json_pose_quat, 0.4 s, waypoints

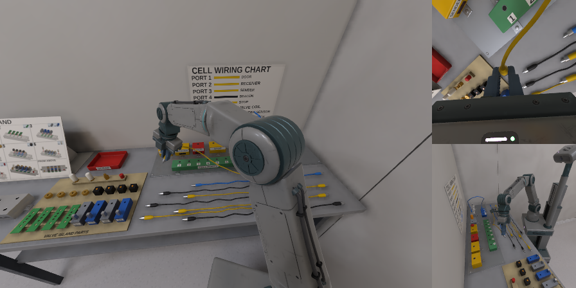R 403 498 158, 1 31 -95, -29 -91 -30, 13. Base. Head 14 37. Camera 8 172 579, 77 20 -61, 25 -97 0
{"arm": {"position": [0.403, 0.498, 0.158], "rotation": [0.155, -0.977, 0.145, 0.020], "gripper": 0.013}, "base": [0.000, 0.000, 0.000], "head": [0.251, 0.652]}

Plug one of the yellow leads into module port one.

{"arm": {"position": [0.421, 0.478, 0.183], "rotation": [0.121, -0.987, 0.038, -0.096], "gripper": 0.000}, "head": [0.250, 0.653]}
